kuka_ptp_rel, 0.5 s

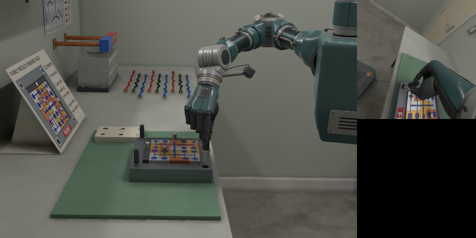R joints 102 59 -108 130 102 -45 -20, 370 -53 981, 0 0 -100, 9 100 0, 5, tips 15 31 124, 16 59 126, 7 45 63, -10 42 56, -22 42 51. Torso joints 697. Base. Camera 162 1100 1382, 23 -93 -29, -97 -25 2

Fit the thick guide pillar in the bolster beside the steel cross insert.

PTP_REL {A1 0.26, A2 -0.13, A3 -0.62, A4 -0.07, A5 0.19, A6 0.35, A7 -0.36}
GRIP(0.0)
SET_torso({t1 -1.1})
